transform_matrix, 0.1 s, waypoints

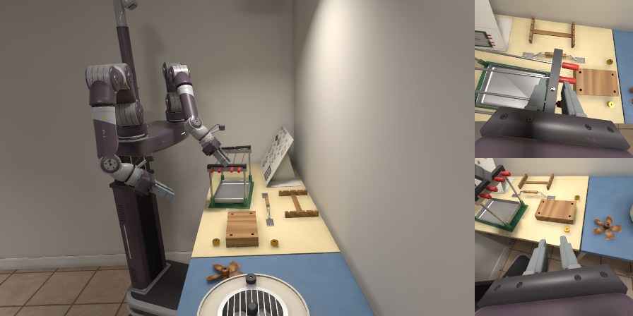R 330 -360 218, 58 50 -64, 65 -76 0, 26. L 413 -17 231, 59 15 -79, 23 -97 -1, 31. Base. Camera 896 -1135 631, -34 89 -30, 94 34 -5
right matrix: 0.490 0.647 0.584 0.330 0.416 -0.762 0.496 -0.360 0.766 0.000 -0.643 0.218; gripper: 0.026
left matrix: 0.771 0.234 0.593 0.413 0.178 -0.972 0.152 -0.017 0.612 -0.012 -0.791 0.231; gripper: 0.031
base: 0.000 0.000 0.000

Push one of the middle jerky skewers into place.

right matrix: 0.488 0.650 0.582 0.329 0.419 -0.760 0.497 -0.360 0.765 0.001 -0.644 0.219
left matrix: 0.769 0.228 0.597 0.407 0.174 -0.974 0.148 -0.020 0.615 -0.010 -0.788 0.265
